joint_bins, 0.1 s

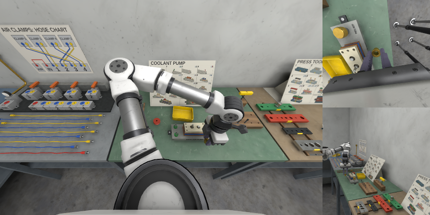R joints -28 108 86 139 75 79 -20, 467 -217 97, 0 0 -100, -100 0 0, 24. Torso joints 637. Base. Head 0 49. Camera 248 0 576, 66 0 -75, 0 -100 0

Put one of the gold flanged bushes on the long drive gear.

119 128 123 122 124 133 142 0 128 128 128 128 128 128
